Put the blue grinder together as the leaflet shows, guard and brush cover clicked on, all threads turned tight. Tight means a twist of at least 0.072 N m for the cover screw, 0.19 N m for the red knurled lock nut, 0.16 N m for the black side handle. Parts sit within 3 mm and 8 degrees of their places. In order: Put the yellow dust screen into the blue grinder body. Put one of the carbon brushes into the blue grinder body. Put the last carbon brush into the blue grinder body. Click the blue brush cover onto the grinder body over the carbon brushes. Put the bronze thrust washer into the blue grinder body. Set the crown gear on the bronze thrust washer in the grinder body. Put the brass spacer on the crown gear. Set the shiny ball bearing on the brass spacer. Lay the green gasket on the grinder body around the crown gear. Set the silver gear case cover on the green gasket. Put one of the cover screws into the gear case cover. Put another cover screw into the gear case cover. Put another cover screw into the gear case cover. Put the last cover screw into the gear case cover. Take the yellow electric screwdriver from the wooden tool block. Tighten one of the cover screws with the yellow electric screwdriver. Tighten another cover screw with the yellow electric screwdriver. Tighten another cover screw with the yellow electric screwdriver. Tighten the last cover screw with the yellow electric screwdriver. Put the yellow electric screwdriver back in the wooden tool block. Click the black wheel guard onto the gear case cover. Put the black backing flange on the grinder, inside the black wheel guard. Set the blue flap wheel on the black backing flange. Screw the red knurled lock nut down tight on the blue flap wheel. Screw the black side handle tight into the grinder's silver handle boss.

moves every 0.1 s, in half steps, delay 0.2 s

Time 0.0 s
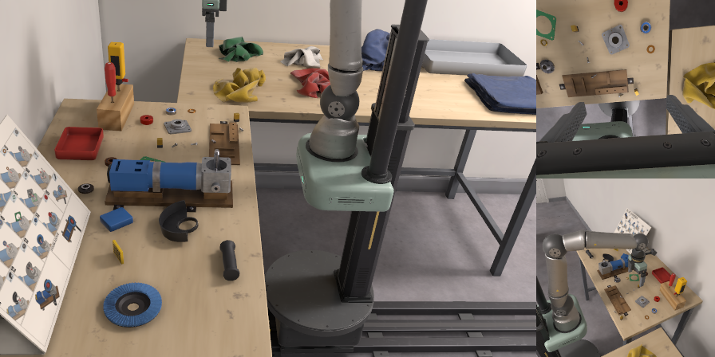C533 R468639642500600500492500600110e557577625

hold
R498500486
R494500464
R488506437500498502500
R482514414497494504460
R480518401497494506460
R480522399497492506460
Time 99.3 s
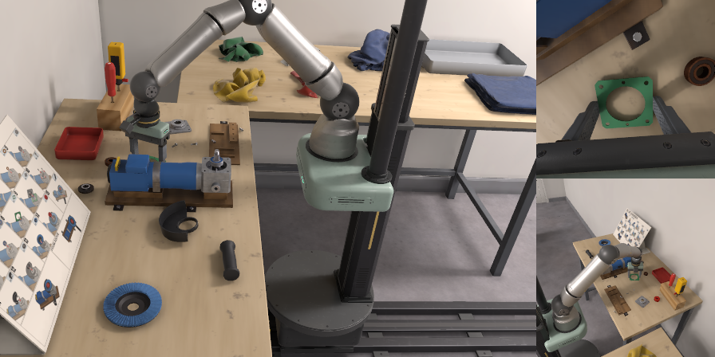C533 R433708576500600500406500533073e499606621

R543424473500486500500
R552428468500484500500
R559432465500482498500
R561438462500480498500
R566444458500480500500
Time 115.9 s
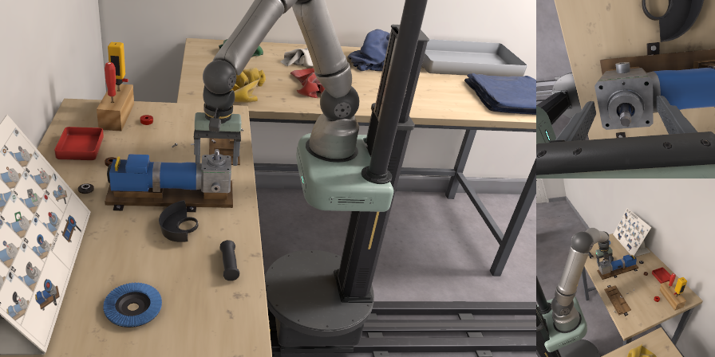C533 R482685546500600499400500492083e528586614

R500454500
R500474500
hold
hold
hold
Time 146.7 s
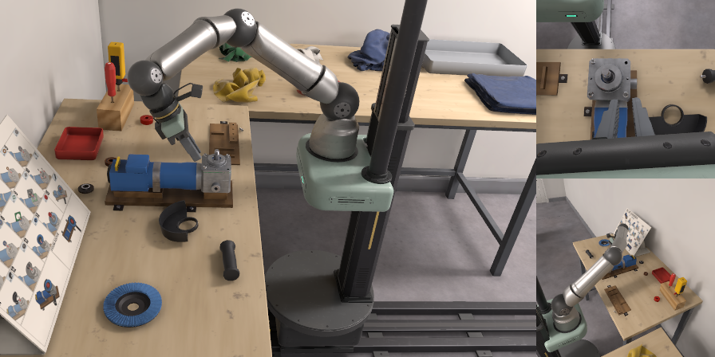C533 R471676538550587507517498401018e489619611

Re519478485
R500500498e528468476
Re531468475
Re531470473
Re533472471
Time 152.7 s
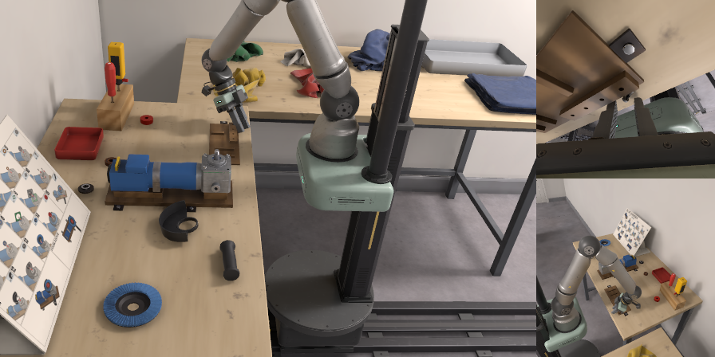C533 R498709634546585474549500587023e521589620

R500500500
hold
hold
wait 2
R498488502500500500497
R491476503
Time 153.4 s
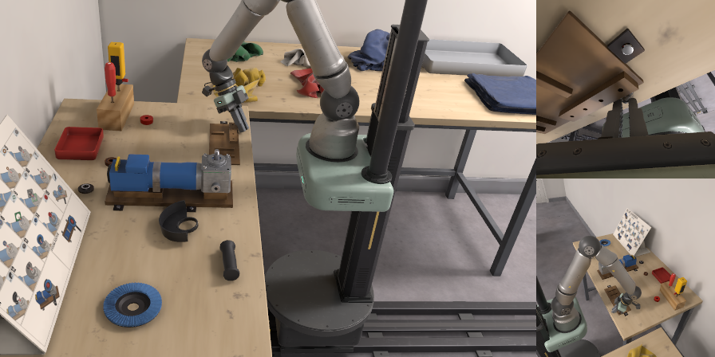C533 R498709634545585474550500587008e521589620

R471466491500506500500
R449460477500512500500
R433468464500520500500
R420480456500528502500
R415494451500530500500e467520480
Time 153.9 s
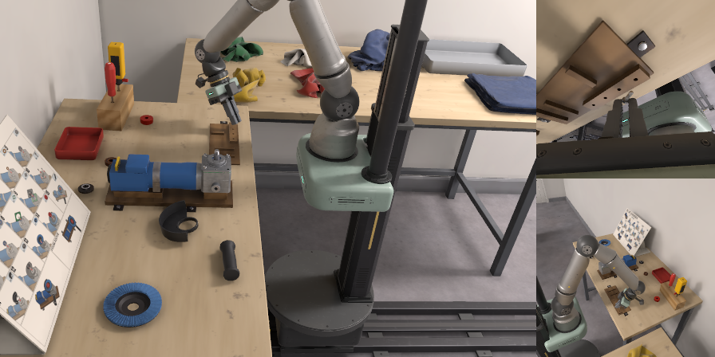C533 R489701631543585471556500583008e523588620

R417506452500530500500e459526479
R423524453498528500500e452530484
R432536460498524500500e449534487
R456542474500514500500e461530491
R482538489500506502500e474522496
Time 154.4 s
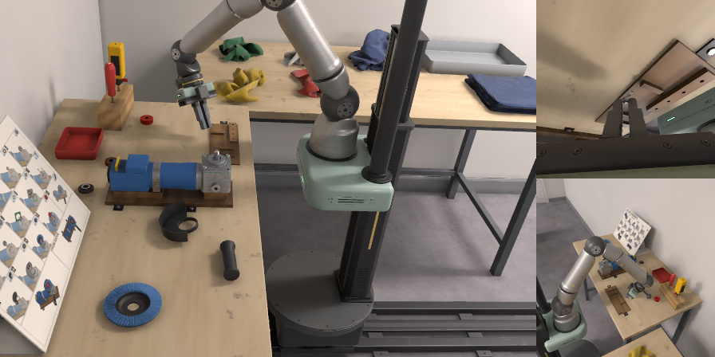C533 R467702618534585460576500565008e513594615

R494522497
hold
hold
hold
R500500502500500500515
hold
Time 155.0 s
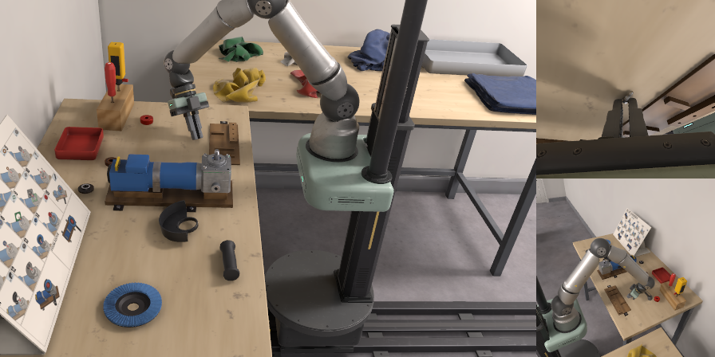C533 R463709615532585459579500561008e507599614

hold
hold
R500498500
R500494502
R497482504
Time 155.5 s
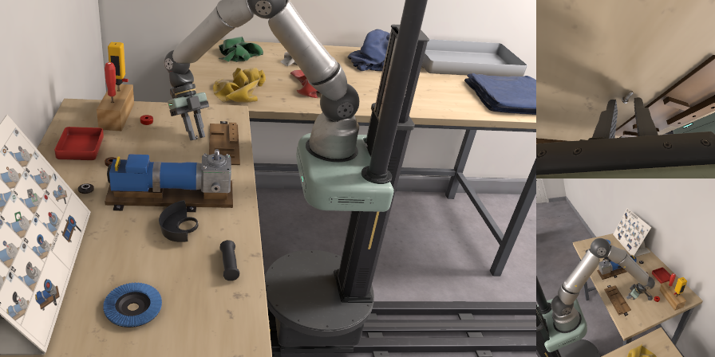C533 R463709616532585459579500561023e507599614

R495468507
R492456511
R492450511
R494460509
R497482504
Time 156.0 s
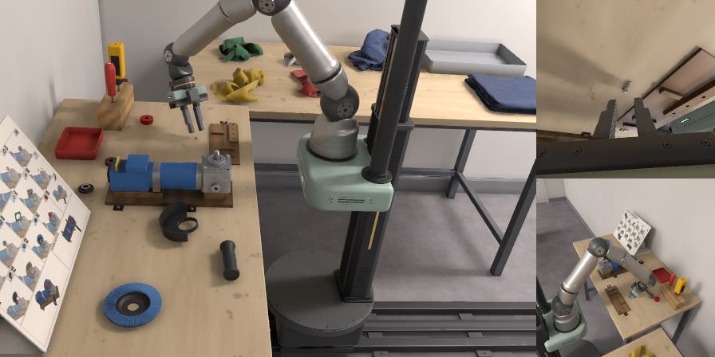C533 R462702617532585459579500561023e509597615

hold
R500500500
hold
R500498500501494504500
R501496496502482511500
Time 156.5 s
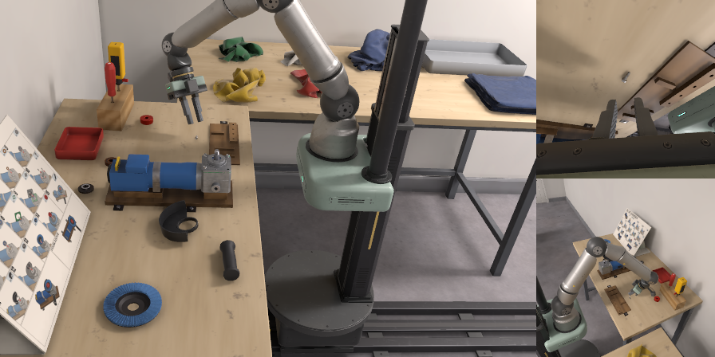C533 R461697618532585459579500561023e511595616

R501496494507468517500
R501498494512454522500
R503498492514444525500
R503500494514440523500
R500502498515440519500
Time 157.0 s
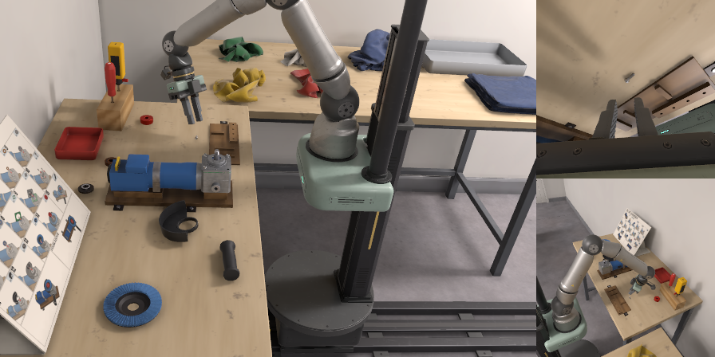C533 R461696617529592474557506582023e516592614

R499504496518438515500
R500502498518438511500
R500502498519438507500
R500502498519438505500
R501502496520438501500
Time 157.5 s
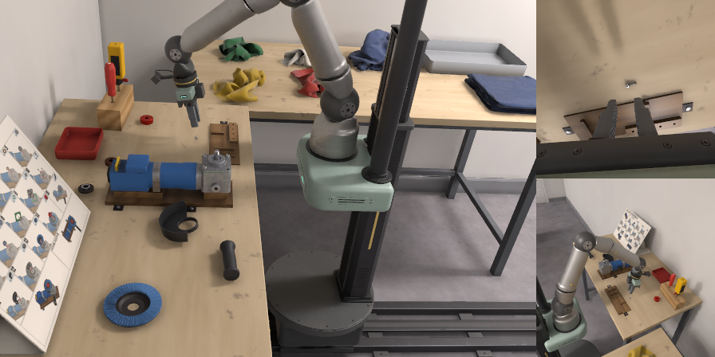C533 R461697616521598504500496600023e523589610

R500502498523440496500
R500502498524440492500
R500502498524440490500
R500502500527442486500e503506468
R500502498527444482500
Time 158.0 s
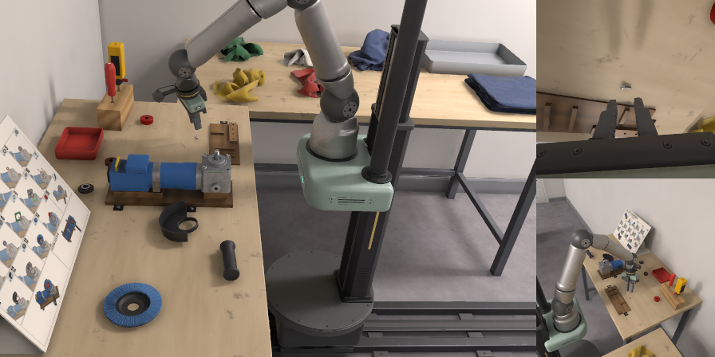C533 R461697616512593534444478580023e526588604

R501500496528446478500
R500500498528448476500
R499502496529448472500
R501504496529452470500
R501504496529456470500
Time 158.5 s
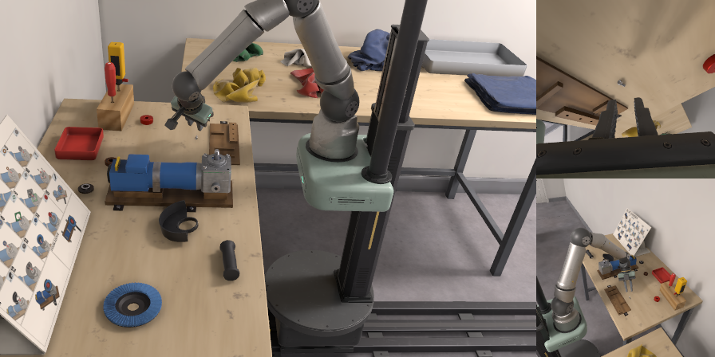C533 R461697615503579561408479532023e526591596

R501504496527464474500
R502506498520476479500
R502506498510488488500
hold
R500502500
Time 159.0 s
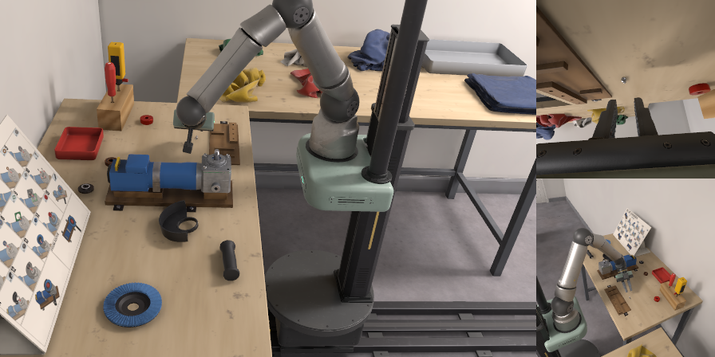C533 R462699614497563578400499496023e522595588

R500502500500500500500
R500500500
R499512506
R497532518
R498540522
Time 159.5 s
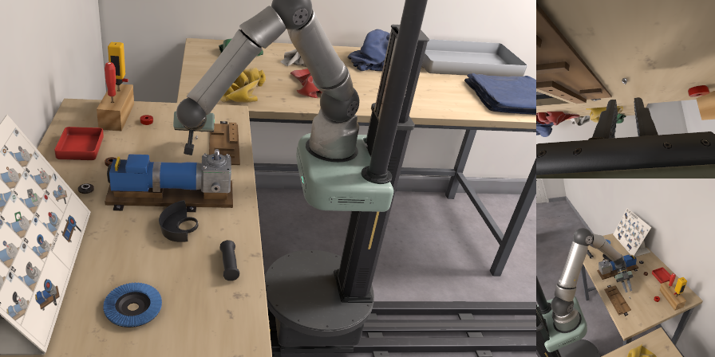C533 R462699614496562578400500495023e522596588

R500528514
R501518508
R499516508
R499512506
R499506504
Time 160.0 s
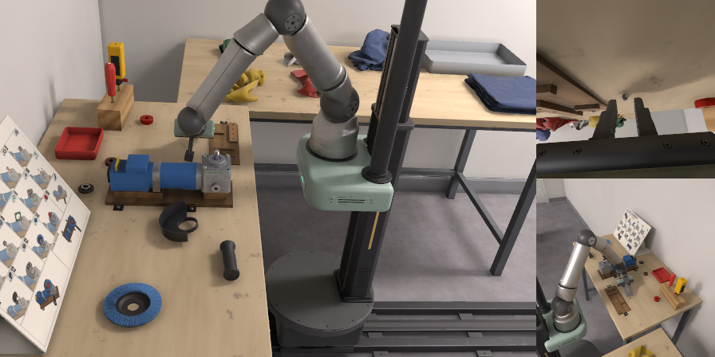C533 R461707618497562578400500495023e518599586

hold
hold
R500500500500500500484
hold
hold
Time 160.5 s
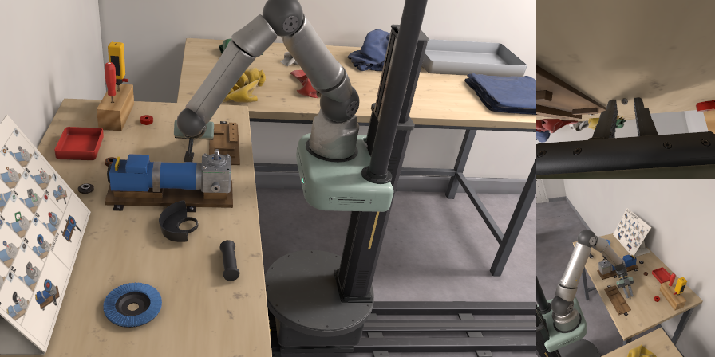C533 R461708619497562578400500496022e517600586

hold
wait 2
R501490494500500500497
R503478484500502502504
R512468464494506509500
R522462441488510520500
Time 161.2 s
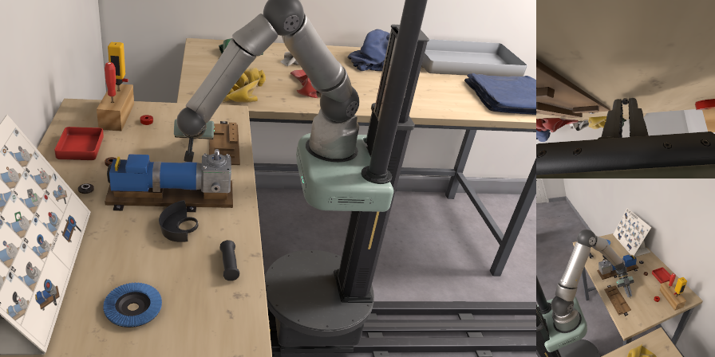C533 R461707618497562578400500496008e517600586

R531452422478518533500
R535444413468526543500
R535444415463532549500
R532446416459534550500
R530450420458536548500
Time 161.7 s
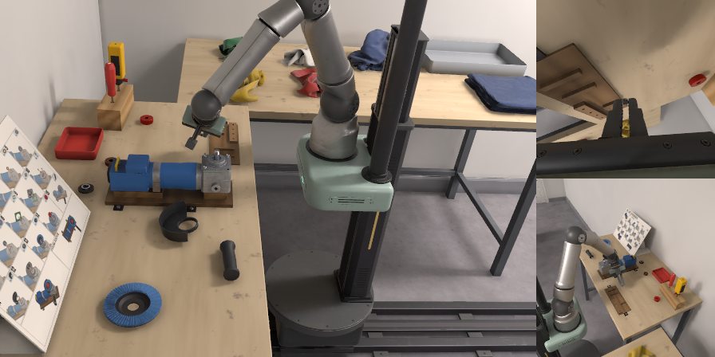C533 R469694599488575566405471515008e532590590

R529452422454538543500
R528454419453540539500
R530454420451542536500
R530458416450542534500
R531460412448542532500
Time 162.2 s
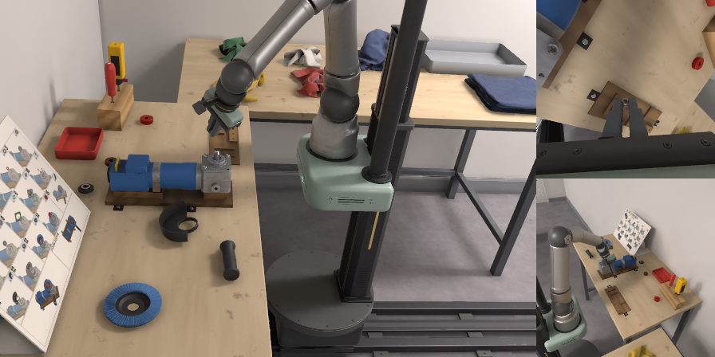C533 R477680576472588537438453563008e550581603

R534466404447542528500
R539476399447540524500
R539502403452536520500
R532528416459530515500
R521540447474518508500
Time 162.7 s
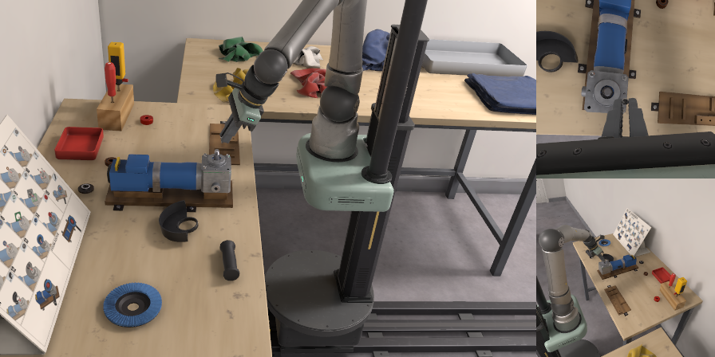C533 R487671550456589507480483596008e559578612

R511538473488506502500
R504524490
hold
hold
hold
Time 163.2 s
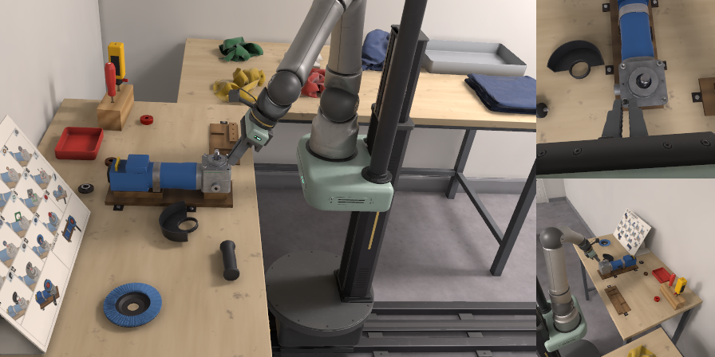C533 R491680539451587497492498600008e558579606

R500506502502500500500
R500514502504500501500
R500516500
R500512500502500500500
R500506500
hold
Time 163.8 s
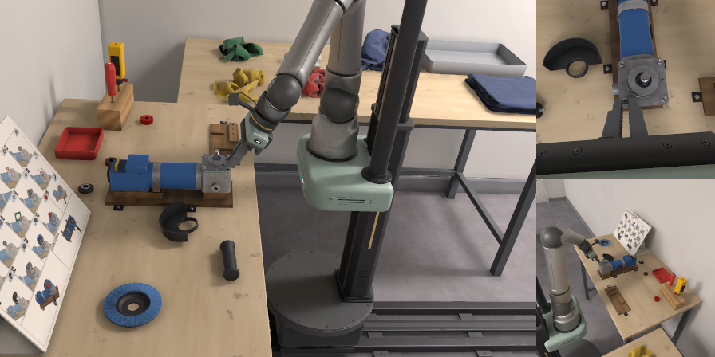C533 R491682540451587499492497600008e558579605

R500500500
hold
R500502500
R500506500
R500510500
R500508500
hold
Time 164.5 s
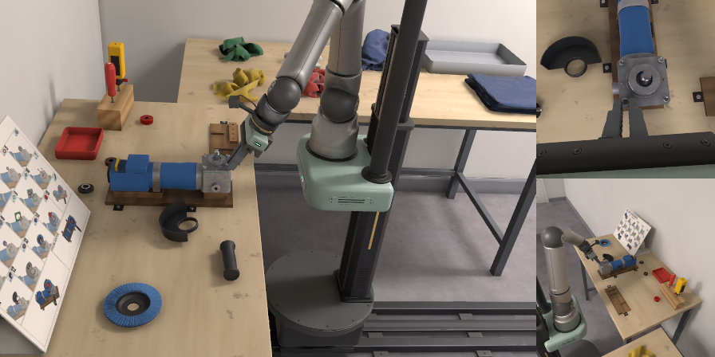C533 R491683539451587499492496600008e557579604

hold
hold
R500500502500500500510
hold
R500500500
hold
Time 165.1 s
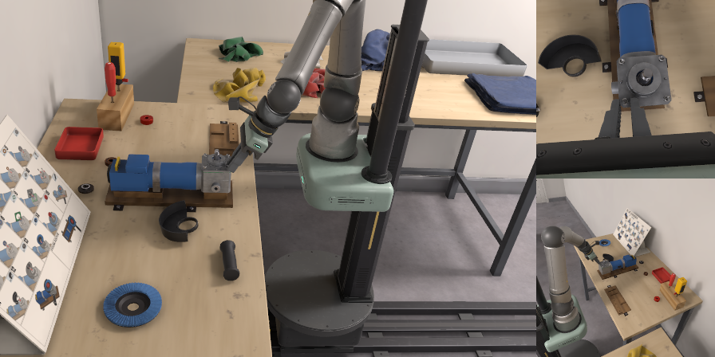C533 R491684540451587499492496600018e557580603

R502498500
R502494500
R508480499
R518458499
R518456501
R508478501
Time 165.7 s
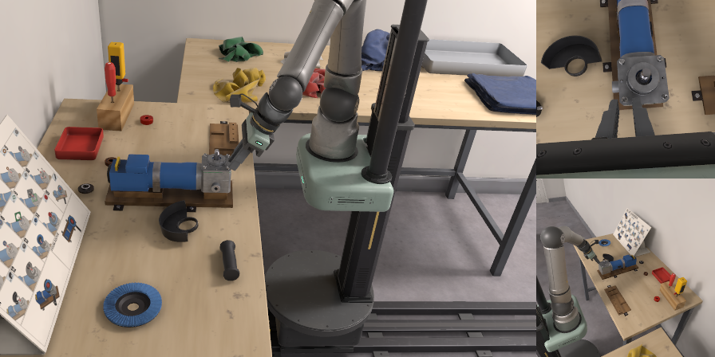C533 R493681540451587499492496600018e558579605

hold
hold
R487490514
R470480532
R453474553500500498500
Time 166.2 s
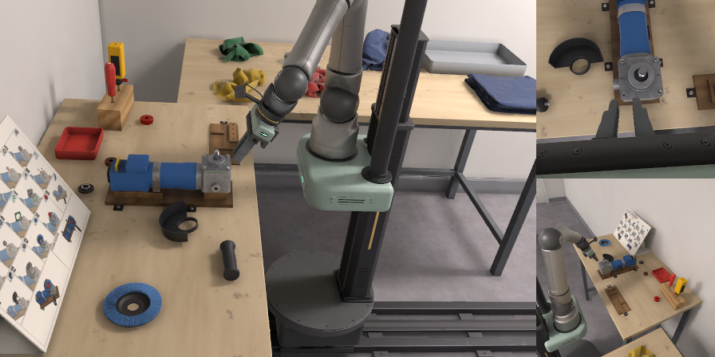C533 R494676540451587499492496600018e560578609

R440470567500502498540
R435468572498502498540
R437468575498502498537
R435470574500502498500
R435472574501502496500
